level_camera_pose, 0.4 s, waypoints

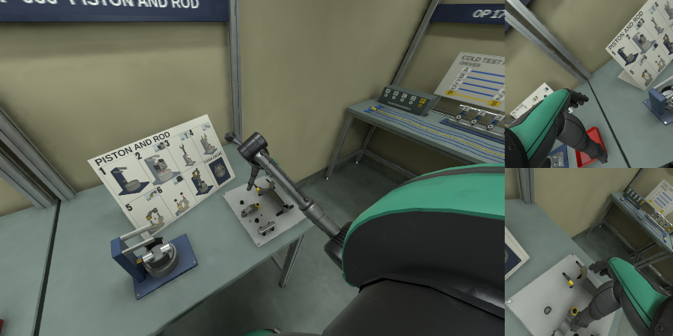R 38 468 486, -13 99 0, 66 9 75, 96, tips 15 -13 123, 21 104 125, 4 106 125, -13 107 122, -28 103 103. L -436 270 91, 0 100 0, 54 0 -84, 96, tips 15 12 123, 21 -106 124, 4 -106 125, -13 -107 122, -28 -104 102. Base. Camera 582, 1 65 76, 100 -2 0
R509617372487599500566509575096t500500500i500500500m500500500r500500500l500500500 L391567273500600500554500416096t500500500i500500500m500500500r500500500l500500500 B500500500

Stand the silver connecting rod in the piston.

R521628379501600499584500555096i500502500l500502499
